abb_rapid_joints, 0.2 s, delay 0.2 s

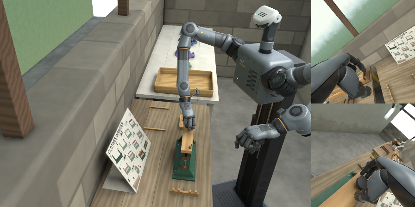R joints 103 52 -134 114 2 8 80, 440 -12 261, 0 -1 -100, 10 100 -1, 46, tips 17 15 124, 26 77 124, 6 78 124, -13 40 67. L joints 35 146 -72 119 24 29 83, 443 492 511, 28 -7 -96, -93 23 -28, 26, tips 16 -18 124, 26 -75 125, 6 -44 75, -13 -40 67. Torso joints 829. Base. Camera 1028 1175 1225, -26 -80 -53, -95 30 2
T_ROB_R: MoveAbsJ [103.3,51.7,-133.9,113.6,1.6,7.6,80.2], vmax, fine, tool0;
T_ROB_R: g_MoveTo 45.9;
T_ROB_R: Set_thumb [16.8,15.3,123.5];
T_ROB_R: Set_index [26.3,77.5,124.5];
T_ROB_R: Set_middle [5.6,77.9,124.4];
T_ROB_R: Set_ring [-13.1,40.5,66.7];
T_ROB_L: MoveAbsJ [34.7,145.7,-72.3,119.5,23.5,29.4,82.8], vmax, fine, tool0;
T_ROB_L: g_MoveTo 25.5;
T_ROB_L: Set_thumb [16.4,-17.7,123.9];
T_ROB_L: Set_index [26.1,-75.5,124.7];
T_ROB_L: Set_middle [5.6,-44.0,74.6];
T_ROB_L: Set_ring [-13.1,-40.3,66.6];
Set_torso [829.0];
Set_base [0.0,0.0,0.0];

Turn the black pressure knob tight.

T_ROB_R: MoveAbsJ [101.8,38.5,-130.6,89.5,-12.3,49.5,58.3], vmax, fine, tool0;
T_ROB_R: g_MoveTo 46.0;
T_ROB_R: Set_thumb [17.0,15.4,123.5];
T_ROB_R: Set_index [26.4,78.1,124.4];
T_ROB_R: Set_middle [5.6,77.2,124.3];
T_ROB_R: Set_ring [-13.3,40.4,66.1];
T_ROB_L: MoveAbsJ [34.8,145.6,-72.5,119.5,23.6,29.4,82.6], vmax, fine, tool0;
T_ROB_L: Set_thumb [16.3,-17.6,123.8];
T_ROB_L: Set_index [25.9,-75.4,124.5];
T_ROB_L: Set_middle [5.6,-44.0,74.7];
T_ROB_L: Set_ring [-13.3,-40.2,66.7];
Set_torso [830.1];
